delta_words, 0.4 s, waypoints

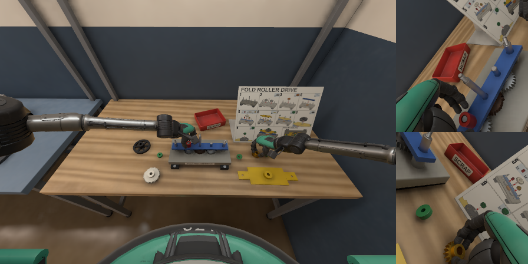R 305 579 373, 1 100 1, -47 0 88, 16, tips 14 30 124, 24 61 125, 6 61 124, -10 43 56, -22 42 51. L -45 499 376, -1 100 0, -48 -1 -88, 32, tips 15 -23 125, 24 -70 125, 6 -70 125, -10 -40 66, -21 -39 60. Base. Head 0 47. Camera 605, 0 75 66, 100 0 0

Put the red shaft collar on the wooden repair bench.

R down 3 near 1 tipaway 0 close 15t504516495i499492498m500495499r500500500l501499501 L down 1 tipaway 0 close 1t500498500i500501500m500501500l500500500 B500500500 E500499
